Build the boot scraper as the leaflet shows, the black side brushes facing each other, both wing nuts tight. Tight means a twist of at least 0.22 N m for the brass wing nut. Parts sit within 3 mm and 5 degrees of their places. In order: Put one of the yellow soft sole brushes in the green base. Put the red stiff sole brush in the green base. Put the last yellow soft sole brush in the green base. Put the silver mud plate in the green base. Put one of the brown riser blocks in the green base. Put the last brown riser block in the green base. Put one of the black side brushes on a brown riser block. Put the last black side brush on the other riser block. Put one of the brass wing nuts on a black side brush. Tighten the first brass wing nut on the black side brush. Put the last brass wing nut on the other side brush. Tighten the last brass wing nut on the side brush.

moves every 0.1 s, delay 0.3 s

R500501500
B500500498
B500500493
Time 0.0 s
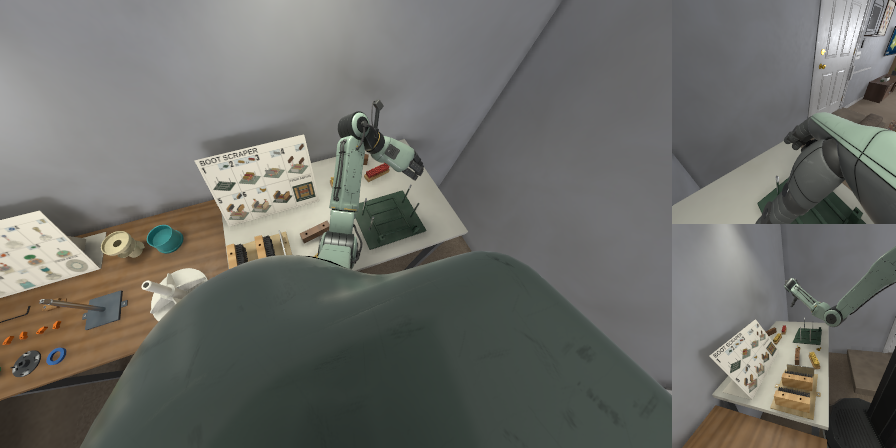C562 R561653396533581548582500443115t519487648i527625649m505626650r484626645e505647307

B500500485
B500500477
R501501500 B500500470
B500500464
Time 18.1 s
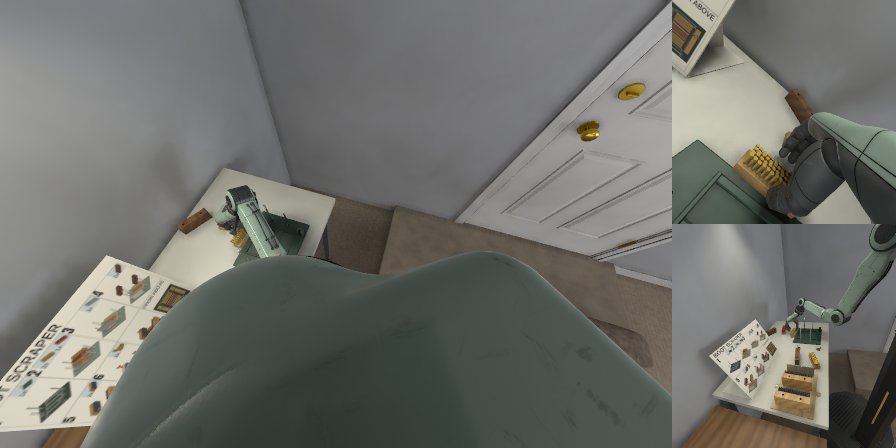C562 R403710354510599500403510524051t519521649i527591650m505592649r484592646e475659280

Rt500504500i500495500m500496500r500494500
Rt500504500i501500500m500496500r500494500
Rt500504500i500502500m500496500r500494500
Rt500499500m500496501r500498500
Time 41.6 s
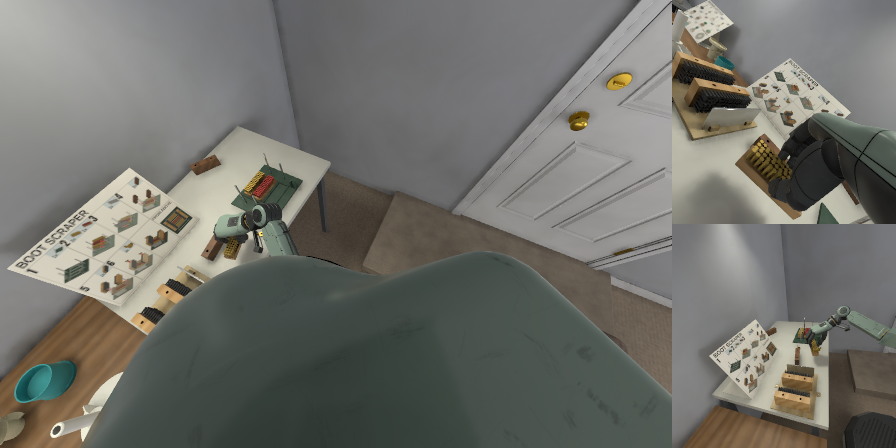C562 R407695338474596506404473502029t521532648i527581649m505579649r484577645e490666262

R515473543501507498500
R517477545502507498500
R519482546502507499500
R520488547502507499500t500533488r501496499
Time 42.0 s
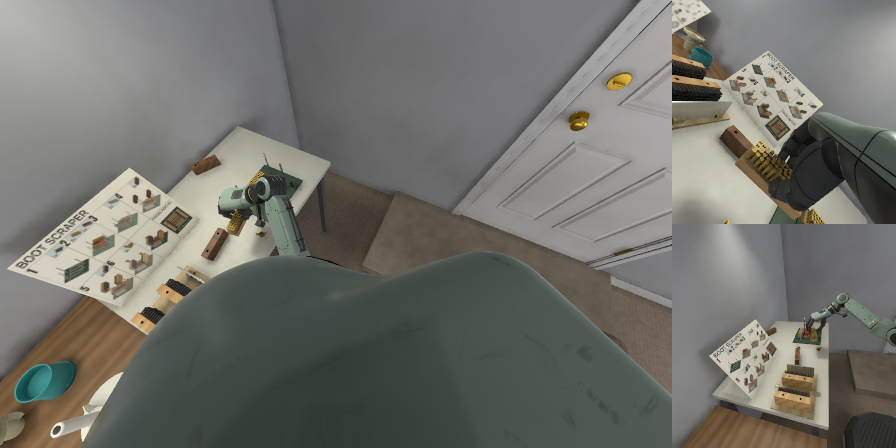C562 R413681357476596510404475510029t521532648i527581649m505579650r484577645e486662275

R520494548502507499500
R519501549502507499500
R518509548502507499500
R516518545503507499500
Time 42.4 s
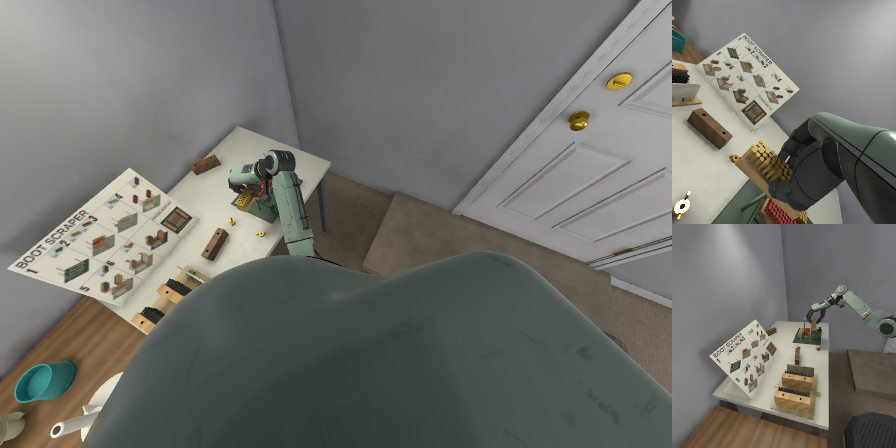C562 R421674378479597514405476520029t521532648i527581649m505579650r484577645e485657289

R514527540503506499500
R509538527502504500500
R505545514502503500500
R502542505
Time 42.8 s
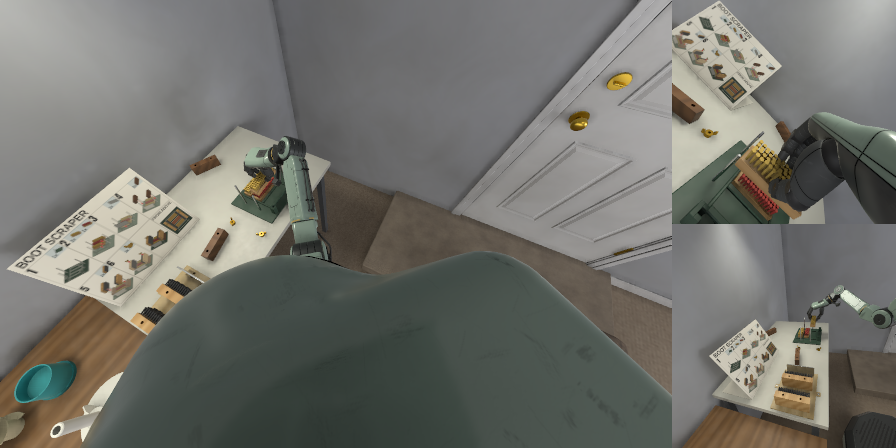C562 R429679399481597518407477529029t521532648i527581649m505579650r484577645e486651301

R500534500
R500525499t499533488
R499517499
R499510499
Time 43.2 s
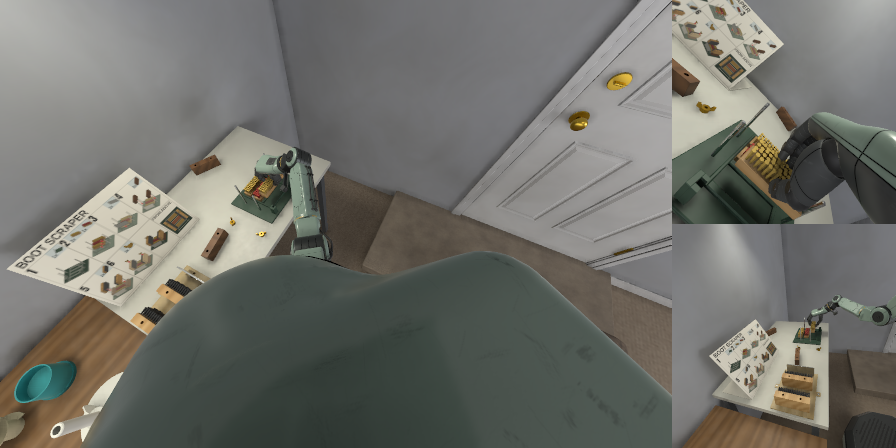C562 R431697405482596520408476532029t521532648i527581649m505579650r484577645e487648304

R500507499
R500505500
R500504500
hold
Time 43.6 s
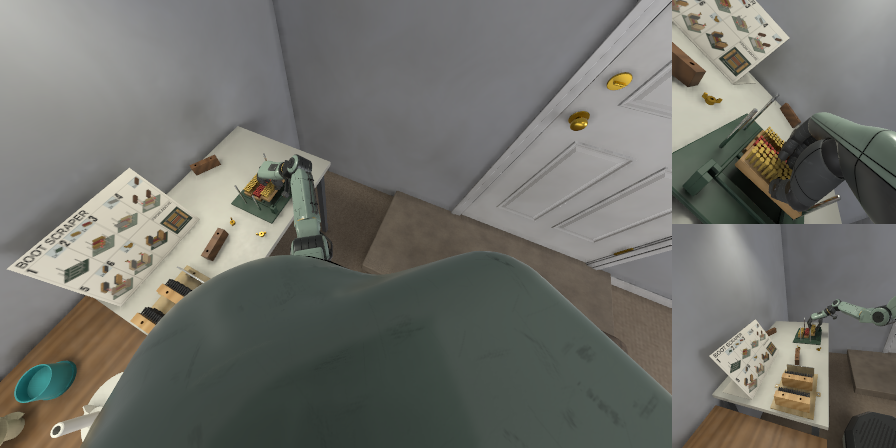C562 R431703405482596521408476532029t520532648i527581649m505579650r484577645e487649304

hold
R500501500
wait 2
R500504500499499498500
R500508500498498496500
R500510500499498497500
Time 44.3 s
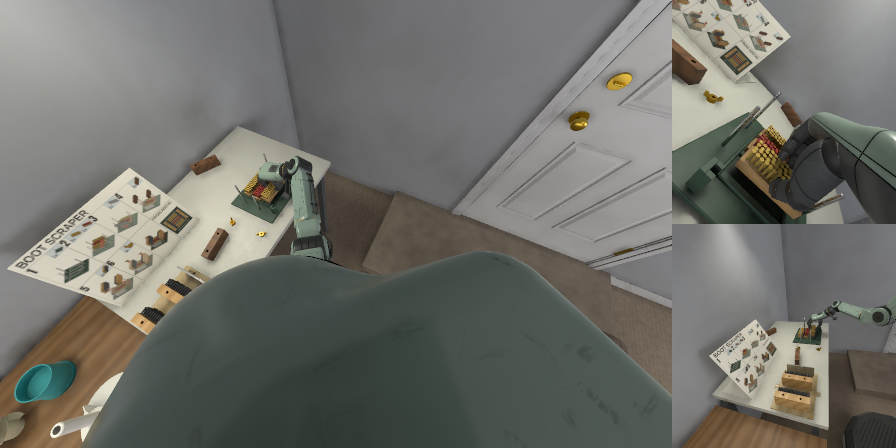C562 R431704405482596521408476532029t520532648i527581649m505579650r484577645e487649304

R500512499
R499509497499500499500
R498505497499500500500
R499505500497500502500
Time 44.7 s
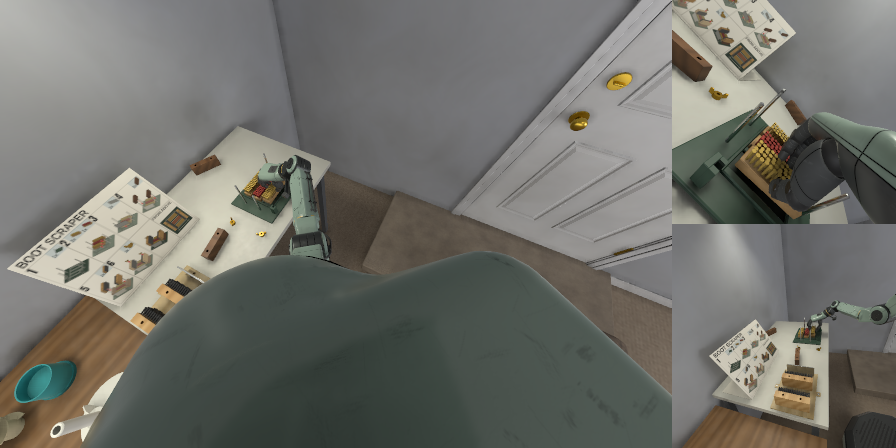C562 R431707405485597519407480530029t520532648i527581649m505579650r484577645e486647306

R501506502495500503500
R502504503495500502500
R501504502496500501500
hold
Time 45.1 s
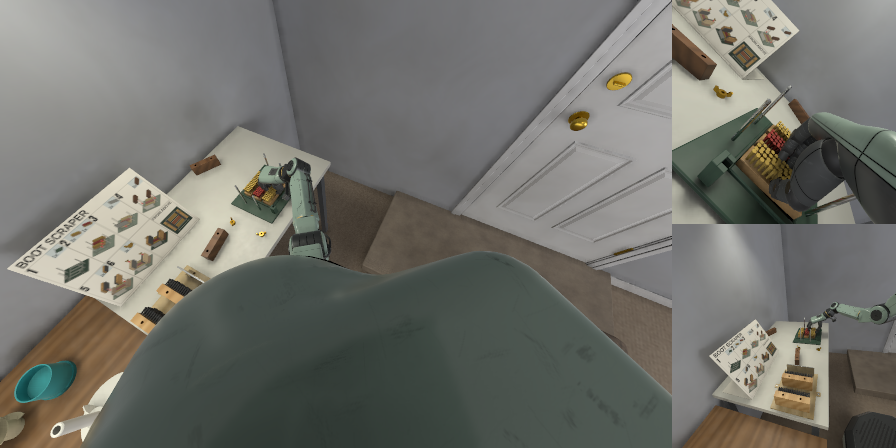C562 R430710404485597517407481530029t520532648i527581649m505579650r484577645e486646307

hold
R501502500500500500500t498525492i500486497m500493498r500496499
R502501499t499509498i500495499m500497499r500499500
Rt500499500i500500499m501500500r500501500
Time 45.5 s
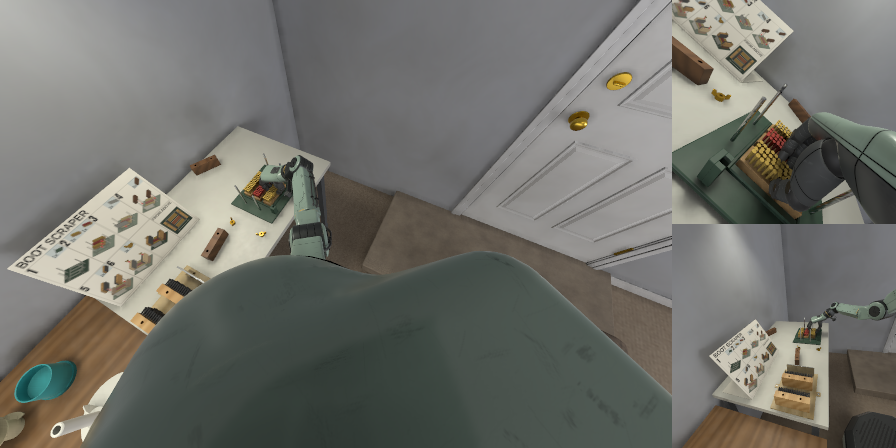C562 R431711405482598511407480531029t520532648i527581649m505579650r484577645e486643311

R501501500i500501500m500501500
Rt500499500r500501500
Ri500501500m500501500r500501500
Rt500498500i500502500m500503500r500503500
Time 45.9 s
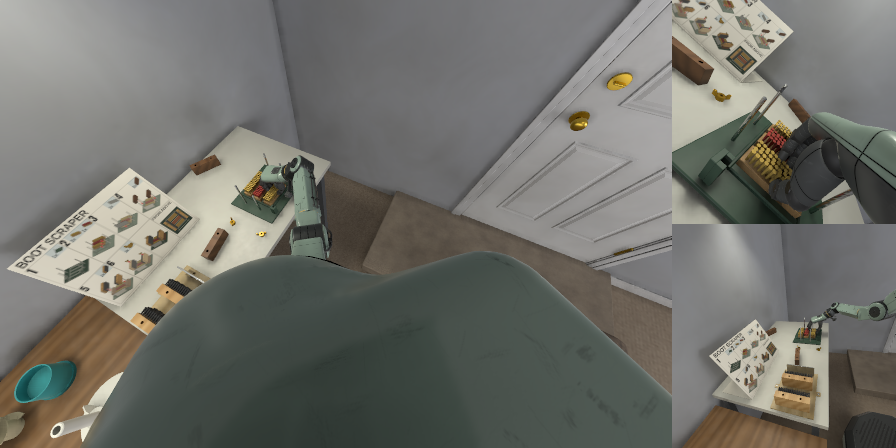C562 R431711404482598511407479531031t520531649i527582649m505580650r484578645e486644310

Rt500497499i500503499m500504499r500504500
R500499500t500497500i500502500r500503500
R500489500m500503500
R499476499t499501501m500500501r500498500
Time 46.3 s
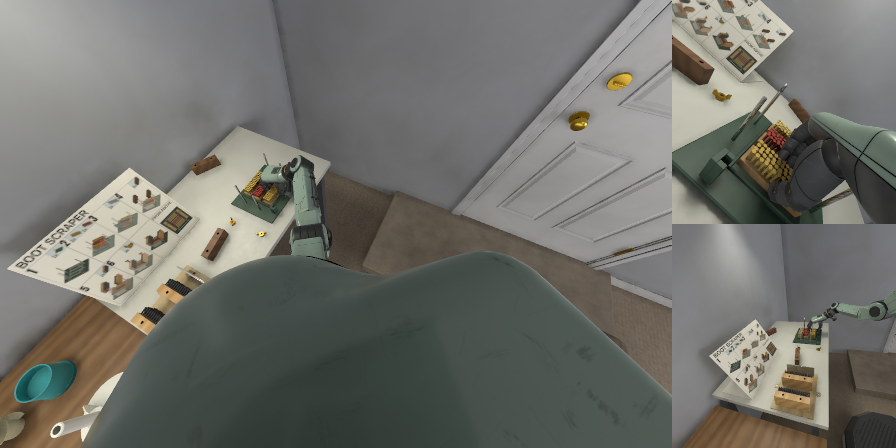C562 R431711404482598511407480531035t520529649i527585650m505582650r484580645e486644310

R495465493502497500500t499505500i500497500m500496500r500495500
R491459486503493500500t500506500i500493500m500495500
R486463476505488499500t500506500i501491501m500495500r500496500
R481470468508485498500t500505500i501497500m500495500
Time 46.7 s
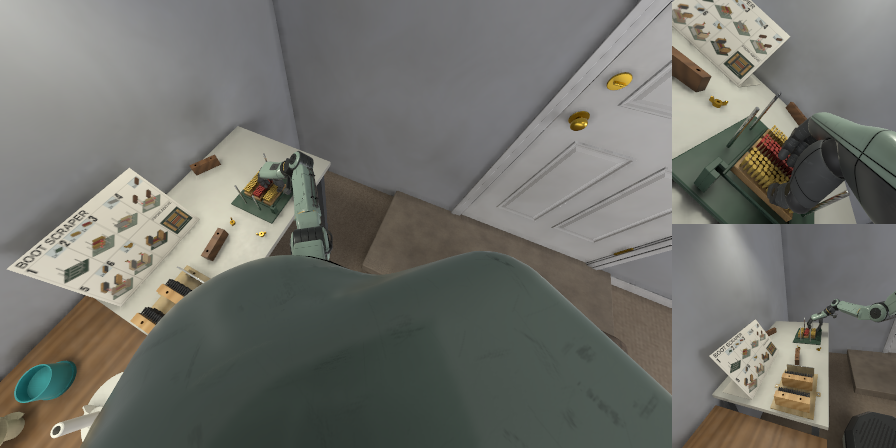C562 R431703404482598512407479531039t520527649i527586649m505584650r484581645e487645309

R479477464508484498500t500504500i500496500m500496500
R478481463508483498500t500505499i500496499m500499500
R479485463508483497500t500501500i499500500m500499500
R479488462507483497500t500501500i500501500
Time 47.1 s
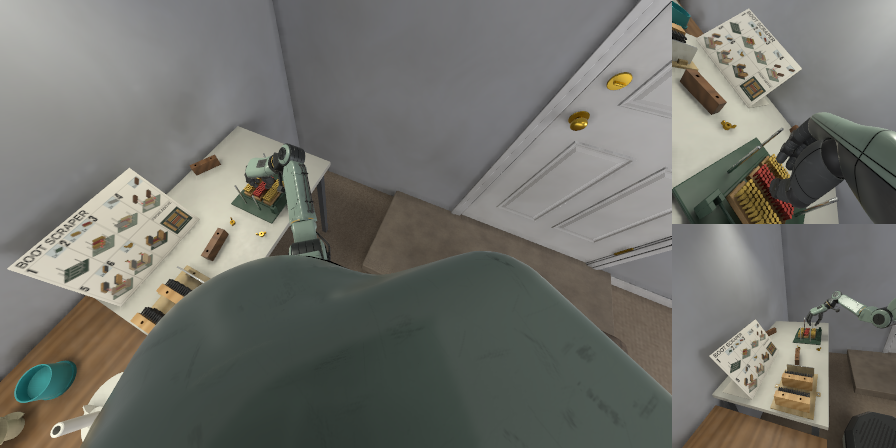C562 R426688394482597518403479514025t520534649i528578650m505578650r484577645e485650302

R478492460506482497500t501507498i500497499m500497499
R478496459505482497500t500499500i500500501m500499500
R478501457504482497500t500498500i500500501
R478506456503481496500t499496501
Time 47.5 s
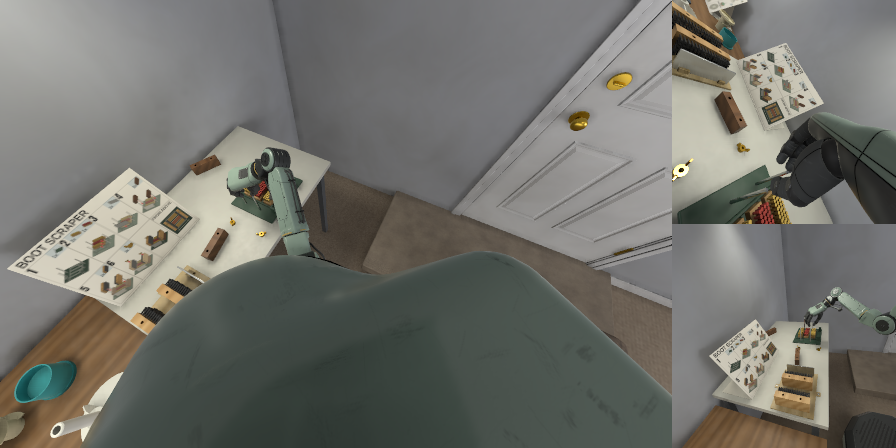C562 R416680376480594526403484484020t520537649i527577650m505576650r484576645e483654293

R478511454502481496500
R478515454501481497500m500501500
R477517454500481497500
R476515455499481498500
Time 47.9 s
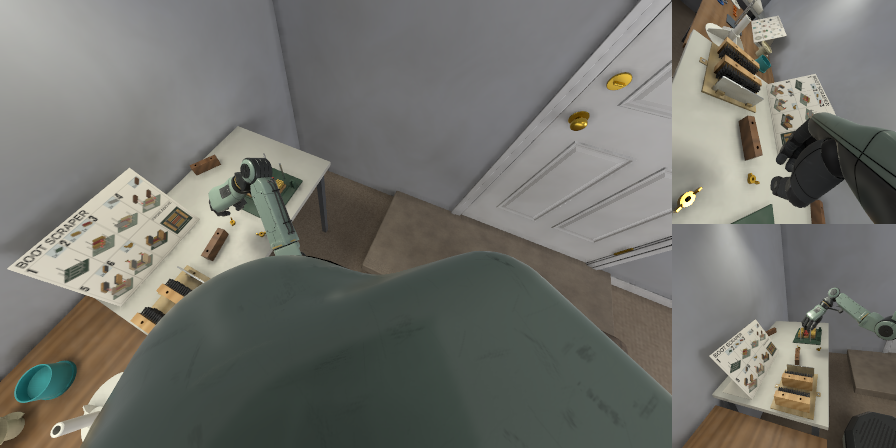C562 R406680356478594527410491456020t520537648i527576650m505575650r484576645e480657287

R475514455498481498500
R473513457498481497500
R471512459497481498500
R470511460496482498500
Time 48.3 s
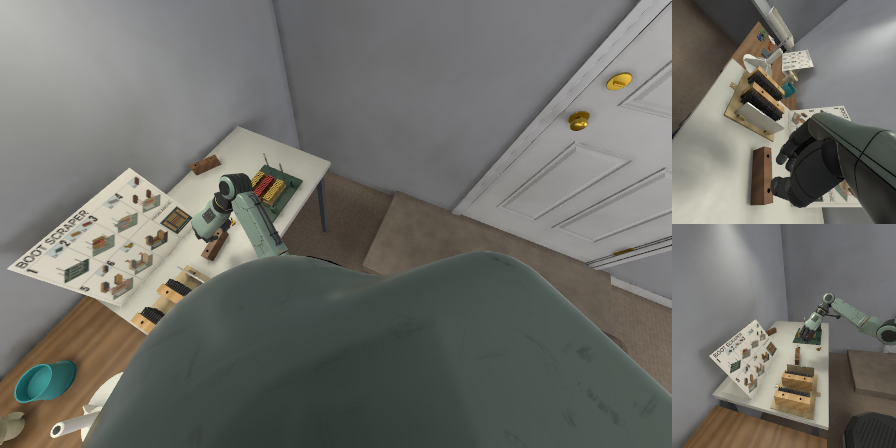C562 R396686335475595521426495433021t519536649i527576650m505576650r484576645e476659280

R470509462496482499500
R471509464496483499500
R475510470496486499500
R481510477497489500500
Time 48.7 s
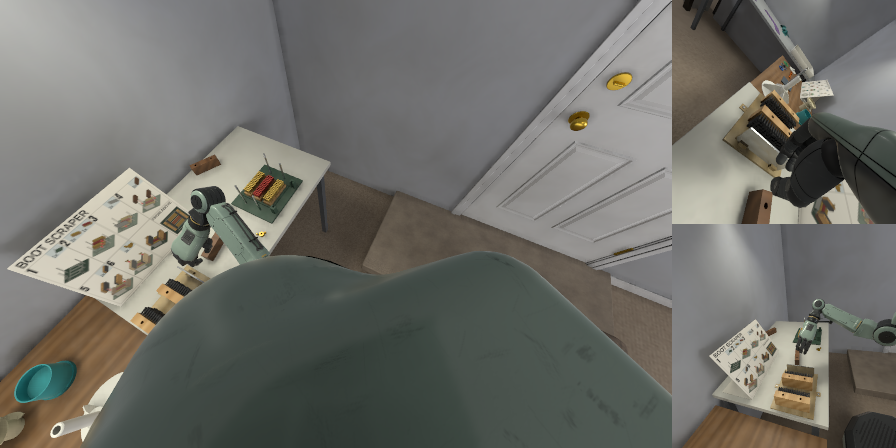C562 R383691316474596510448495415021t519536649i527576650m505576650r484576645e469657279

R489510487498494501500
R497511495499498501500
R500507499
hold
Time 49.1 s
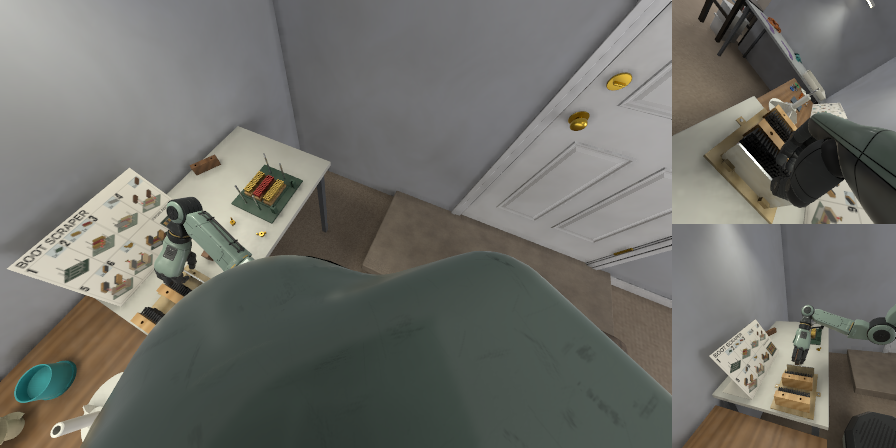C562 R374695303475597501466492406021t519536649i527576650m505576650r484576645e460654279

hold
R500512501
R500522501
R501523501
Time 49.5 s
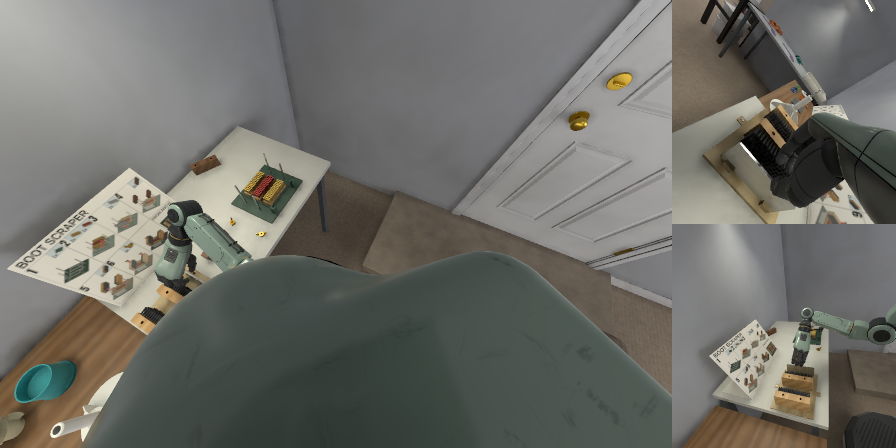C562 R373697303474597500467491406021t519536649i527576650m505576650r484576645e459654279

R501520500t500501500i500497499m500499500r500498500
R500516500t500505500i500493499m500495500r500495500
R500511500i500494500
R500506500t500504500i500496500m500495500r500495500
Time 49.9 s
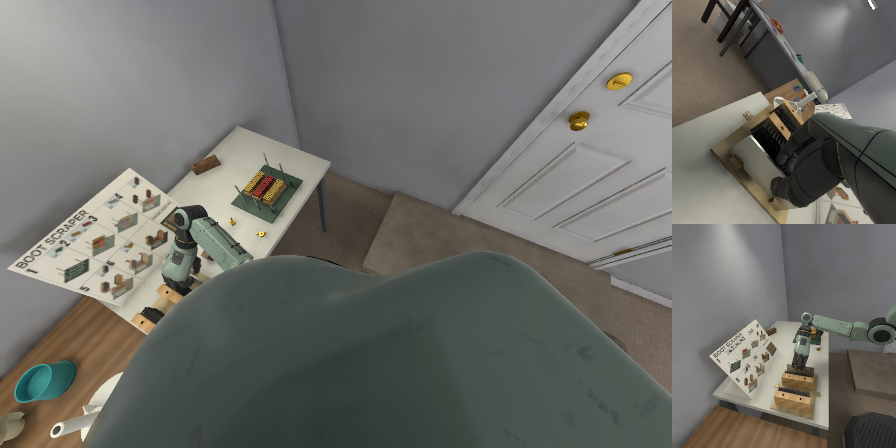C562 R374705303474597500467491406021t519536649i527576650m505576650r484576645e460654279

Rt500504500i500496500m500495500r500495500
Rt500504500i500495500m500495500r500495500
Rt500504500i500495500m500495500r500495500
Rt500504500i500495500m500495500r500495500
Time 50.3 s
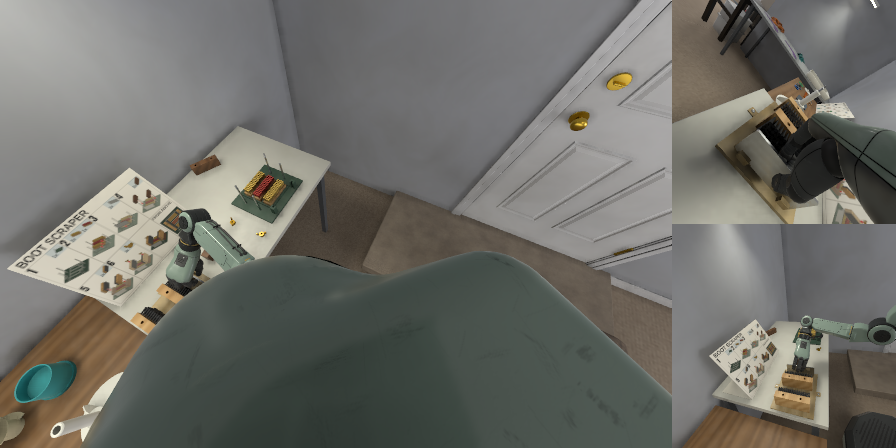C562 R374709303474597500467491406010t520541649i527570650m505571650r484571645e460654279

Rt500501500i500498500m499500500r500495500
Rt501513495i500492496m500498498r500496500
Rt503526489i499485493m501495496
Rt504534484i499480491m501492496r501495497
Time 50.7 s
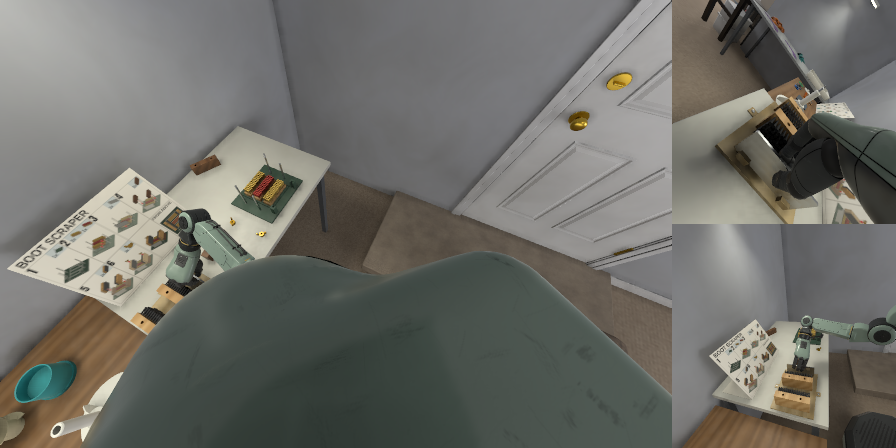C562 R374709303474597500467491406002t520544649i527566651m505565650r484564646e460654279

Rt504532485r501493497
Rm500492496
Rr501495498
R500499500i495480491r501494497
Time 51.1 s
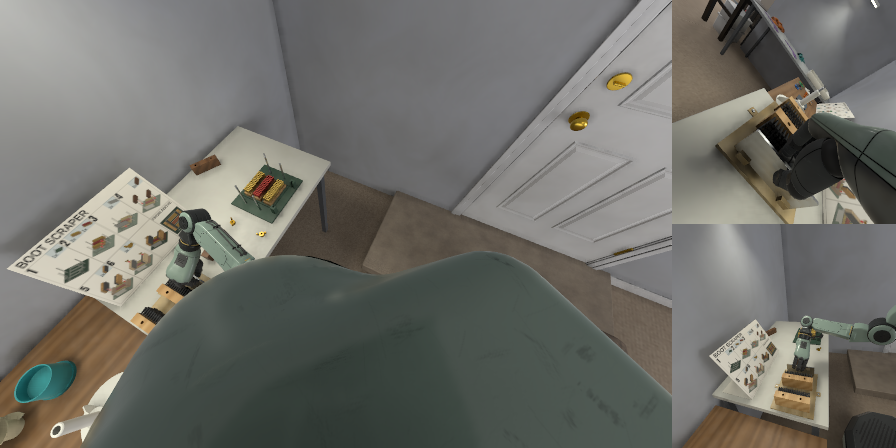C562 R374709303474597500467491406000t521547648i530565650m506564649r484562646e460654279

R500491500
R500482500
R501475501
R503471503500501499500t500532485i493479490m501494497
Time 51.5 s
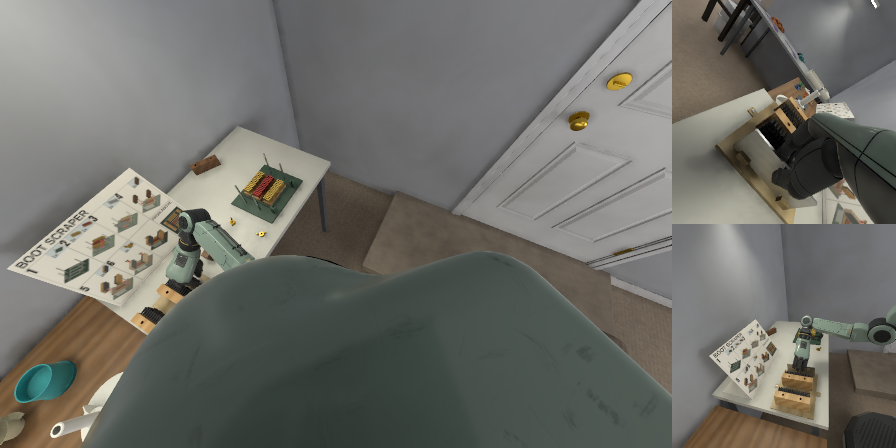C562 R374709303474597500467491406000t523546648i532565650m505563648r484561646e460654278

R511469512499507498500
R520471522499513498500
R526478527499516498500
R528484528499517497500
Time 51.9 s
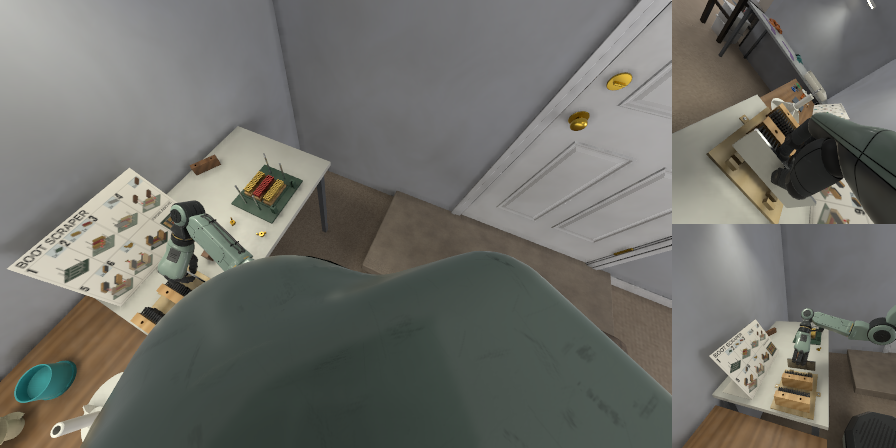C562 R375697304475597501465491407000t523546648i534564650m505563648r484561646e460654279

R528489529500518497500i491479489
R528493529500518498500
R528495530500518498500
R530496530501518497500
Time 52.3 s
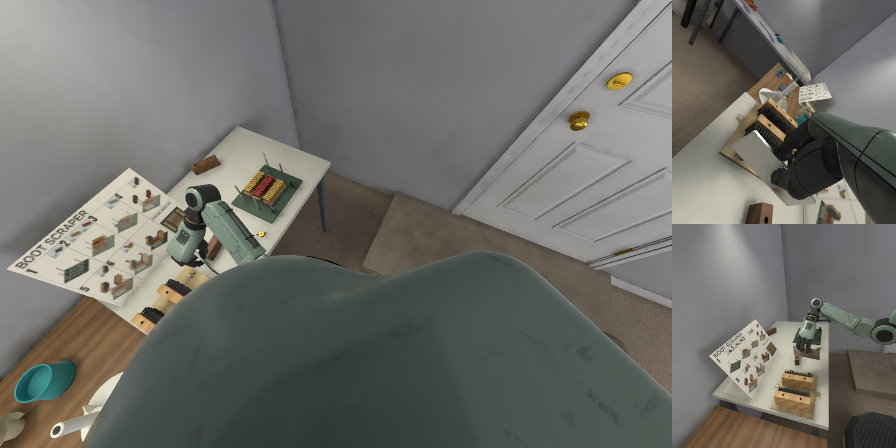C562 R386688316479598505442492419000t523546648i534564650m506563648r484561646e466656280

R532496531502517498500
R532497531502517498500
R533500531502518498500
R534501533503518498500
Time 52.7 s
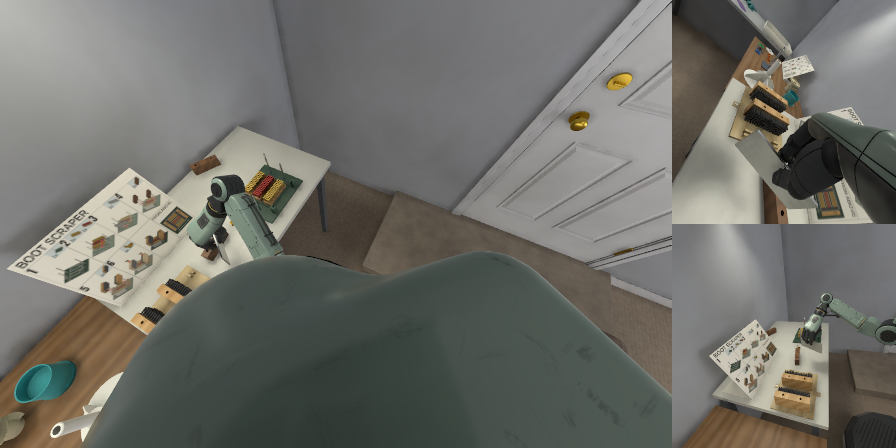C562 R400686330484598511422494438000t521546648i529565650m506563648r484560645e474658280

R535502534503518499500
R534503535503518499500
R531503538504517499500
R527502540504517499500
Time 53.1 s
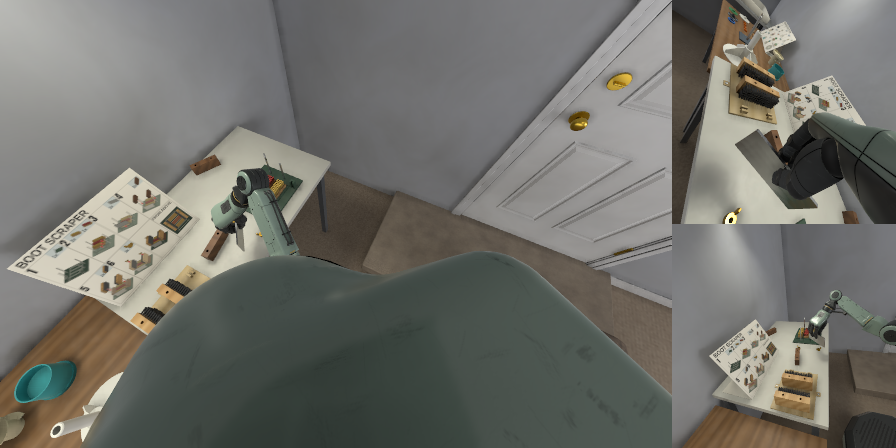C562 R415685346490598517408498462000t521546648i529565650m506563648r484560645e481660280

R524501542504517500500
R522501544504518500500
R520501545505518500500
R518500547505517501500
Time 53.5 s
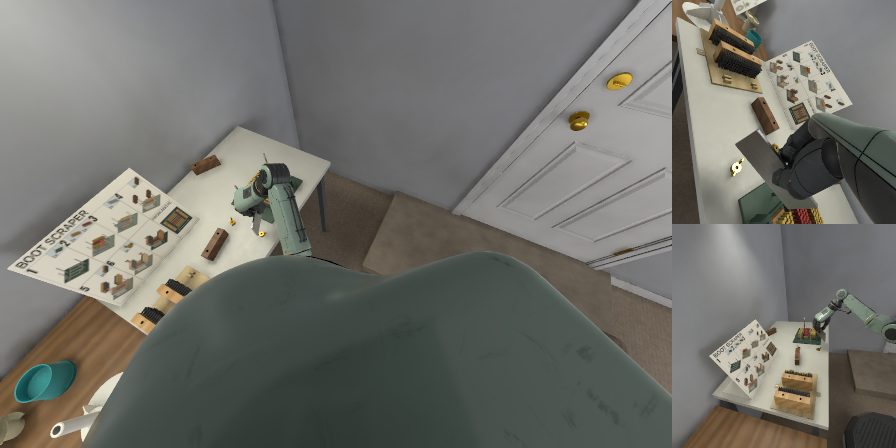C562 R428687363496597523401499488000t521546648i529565650m506563648r484560645e486660281

R517501546505516501500
R515502543506515501500
R511505534505513501500
R509507525504510501500
